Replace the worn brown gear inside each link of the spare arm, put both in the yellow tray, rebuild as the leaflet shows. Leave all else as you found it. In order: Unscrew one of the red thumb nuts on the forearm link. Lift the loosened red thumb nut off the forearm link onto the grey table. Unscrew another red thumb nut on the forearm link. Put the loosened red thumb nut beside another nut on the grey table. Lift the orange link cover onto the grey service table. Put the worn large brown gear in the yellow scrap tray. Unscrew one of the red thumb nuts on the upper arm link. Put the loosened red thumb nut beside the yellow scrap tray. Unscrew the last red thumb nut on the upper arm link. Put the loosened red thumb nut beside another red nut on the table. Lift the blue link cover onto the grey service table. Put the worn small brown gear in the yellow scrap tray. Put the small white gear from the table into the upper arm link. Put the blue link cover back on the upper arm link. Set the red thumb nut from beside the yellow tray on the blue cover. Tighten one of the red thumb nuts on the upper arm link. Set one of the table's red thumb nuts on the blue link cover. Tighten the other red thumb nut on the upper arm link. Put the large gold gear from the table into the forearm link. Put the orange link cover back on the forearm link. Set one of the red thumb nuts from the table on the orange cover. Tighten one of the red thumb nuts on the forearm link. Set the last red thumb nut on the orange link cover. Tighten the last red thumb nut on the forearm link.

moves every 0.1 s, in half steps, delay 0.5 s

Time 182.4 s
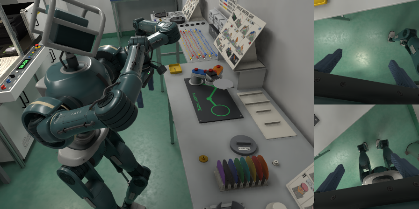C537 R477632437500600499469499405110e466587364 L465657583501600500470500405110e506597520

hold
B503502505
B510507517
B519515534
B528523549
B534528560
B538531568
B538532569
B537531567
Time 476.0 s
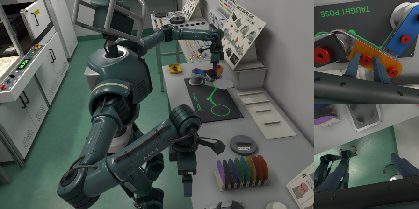C537 R508646354500600500497500400110e442620332 L568672550500600500513500599031e501622585

L500500500500388500500e499496501
L500500500500388500500
L500498500500388500500
L500500500499390501500
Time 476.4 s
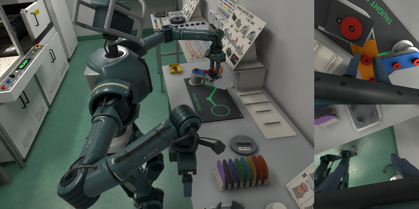C537 R508646354500600500497500400110e442620332 L568672550500600500437500578031e501622585

L500500500499388501500
L500500500500396503500
L500500500501434501500
L500500500500476500500
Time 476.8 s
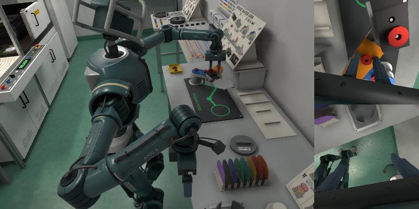C537 R508647354500600500497500400110e442620332 L568672550501600500400501507031e501622585

L500500500
L500500500500500500479
L500500500500500500500
hold
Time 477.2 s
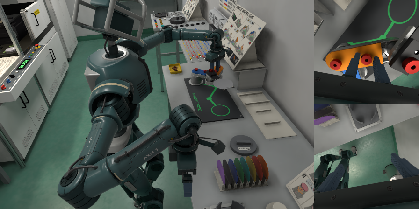C537 R508646354500600500497500400110e442620332 L568672550500600500423500436031e501623585

hold
L500500500500508500500
L500500500500546500500e499492501
L500500500500586500500
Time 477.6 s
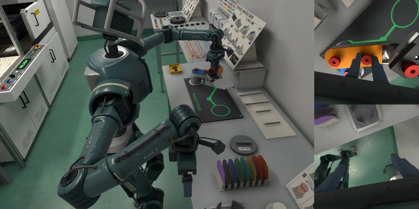C537 R508646354500600500497500400110e442620332 L568672550500600500426500433024e501623585

L500500500500606500500
L500500500500612500500
L500500500499612499500
L500500500499610499500
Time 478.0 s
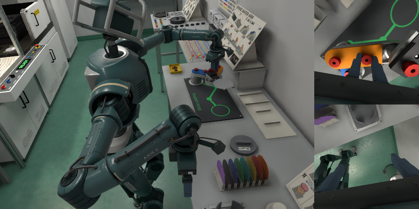C537 R508646354500600500497500400110e442620332 L568672550500600500422500437023e501623585

L500500500499612499500
L500500500500612497500
L500500500500610497500e497494503
L500500500499610499500
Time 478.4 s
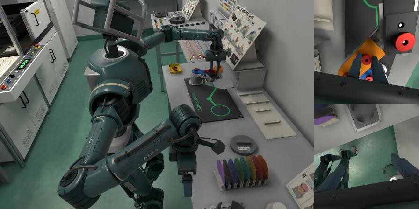C537 R508646354500600500497500400110e442620332 L568672550500600500400500500023e501622585

L500500500499610499500
L500500500499610499500
L500500500499612499500
L500500500499612499500
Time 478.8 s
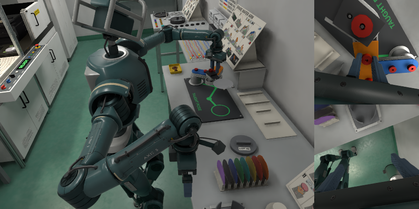C537 R508646354500600500497500400110e442620332 L568672550500600500432499573023e502623585

L500500500499612499500
L499500501499610499500e497494503
L499500501500610500500
L499500501500612500500
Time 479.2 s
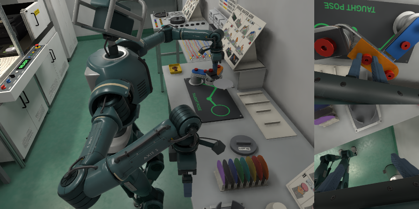C537 R508646354500600500497500400110e442620332 L568672550500600501515499599023e501622585

L500500500501612499500
L500500500501612499500
L500500500499610499500
L501500501499610499500
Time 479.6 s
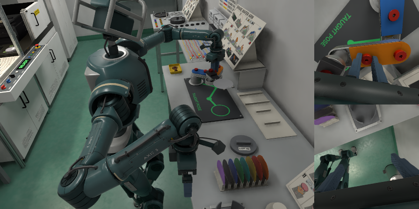C537 R508646354500600500497500400110e442620332 L568672550500600500576500564023e501622585

L501500501499612499500
L501500501500610497500e497492503
L501500501500612497500
L501500501499612499500
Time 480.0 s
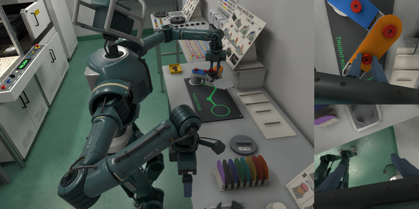C537 R508646354500600500497500400110e442620332 L568672550500600500597500477023e501622585

L501500501499612499500
L500500500499604499500
L500500500499566499500
hold
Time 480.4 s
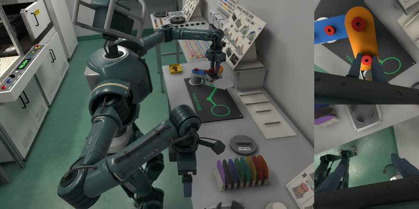C537 R508646354500600500497500400110e442620332 L568672550500600500551500414023e501622585

hold
hold
L500500500500500500510
L500500500500500500508
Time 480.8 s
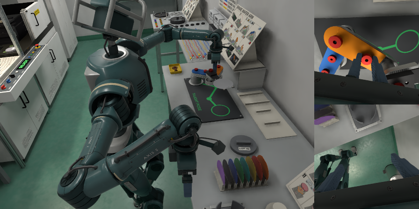C537 R508646354500600500497500400110e442620332 L568672550500600500477500403023e501621585

hold
hold
L500500500500476500500
L500500500500432500500
L500500500500400500500
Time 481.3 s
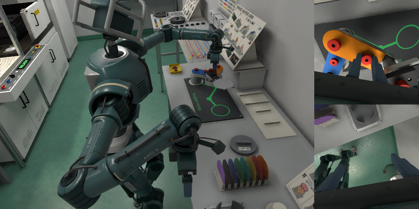C537 R508646354500600500497500400110e442620332 L568672550500600500473500404023e501622585

L500500500500392500500
L500500500500390500500e499494501
L500500500500390500500
L500500500499388501500
